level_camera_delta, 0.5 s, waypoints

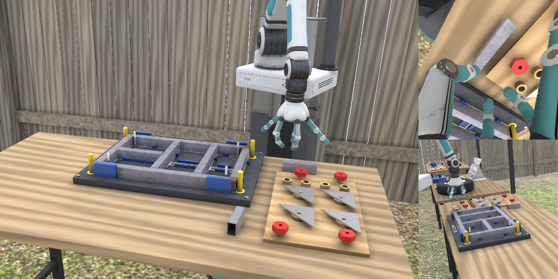R 287 505 1319, 0 100 1, -48 0 -88, 51, tips 0 -33 146, 113 -36 129, 20 27 146, -20 27 146, -113 -36 129. Base. Camera 597, 1 35 94, 100 -2 0

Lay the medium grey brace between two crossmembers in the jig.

R542554511500467499501t500500500i500500500m500501500r500500500l501500500 B500500500
